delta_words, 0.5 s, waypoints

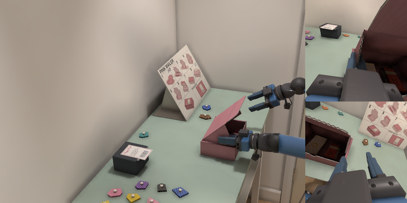R 411 809 1519, -80 50 32, 9 -43 90, 54. L 243 868 1323, -89 14 43, 43 2 90, 6. Base. Camera 964, -3 45 89, 100 6 0

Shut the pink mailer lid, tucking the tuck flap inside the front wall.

R left 27 up 59 away 12 tipaway 11 ccw 18 tipright 25 open 17 L right 0 tipaway 0 close 3 B500500500
